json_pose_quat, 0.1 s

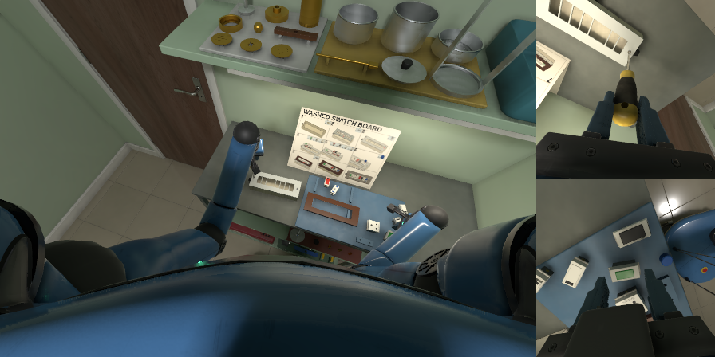R 296 -504 913, 0 0 -100, -82 57 0, 52. L 551 79 1074, 29 3 -96, -13 99 0, 32. Base. Camera 95 1 1752, 47 1 -88, 2 -100 0
{"right": {"position": [0.296, -0.504, 0.913], "rotation": [0.003, 0.465, -0.886, 0.000], "gripper": 0.052}, "left": {"position": [0.551, 0.079, 1.074], "rotation": [0.148, -0.062, 0.987, 0.007], "gripper": 0.032}, "base": [0.000, 0.000, 0.000]}

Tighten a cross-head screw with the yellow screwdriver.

{"right": {"position": [0.295, -0.504, 0.913]}, "left": {"position": [0.549, 0.079, 1.067], "rotation": [0.149, -0.062, 0.987, 0.007], "gripper": 0.000}}
